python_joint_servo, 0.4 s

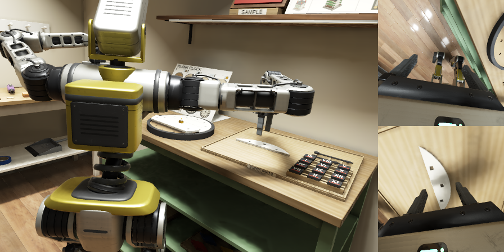R joints 77 100 -72 101 -87 95 -49, 307 -528 77, 0 0 -100, 78 -62 0, 70. L joints 114 47 -91 117 -68 97 -109, 360 162 171, 0 0 -100, 0 -100 0, 110. Torso joints 344. Base. Camera -744 -204 388, 96 -2 -29, 1 -100 8
right.servo_j([1.343, 1.744, -1.254, 1.771, -1.513, 1.651, -0.863])
right.gripper.move(0.070)
left.servo_j([1.991, 0.818, -1.590, 2.033, -1.183, 1.696, -1.902])
left.gripper.move(0.110)
torso.move(0.344)
base.move(0.000, 0.000, 0.000)

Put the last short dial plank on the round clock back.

right.servo_j([1.324, 1.779, -1.282, 1.770, -1.511, 1.605, -0.901])
